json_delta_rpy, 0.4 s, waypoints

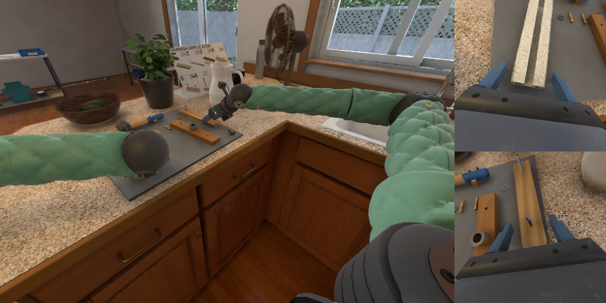R 825 -425 41, 74 22 -63, 29 -96 0, 74. L 642 -93 45, 75 0 -66, 1 -100 0, 91. Base. Camera 135 -54 405, 68 -45 -57, -55 -83 0

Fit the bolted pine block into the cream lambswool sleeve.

{"right": {"position": {"x": 0.0, "y": -0.6, "z": -13.8}, "rotation": {"roll": 0.0, "pitch": -0.1, "yaw": 0.0}}, "left": {"position": {"x": -0.9, "y": 0.9, "z": -16.2}, "rotation": {"roll": 0.0, "pitch": 0.0, "yaw": -0.2}}, "base": {"forward": 0.1, "left": -0.1, "turn_left": 0.0}}
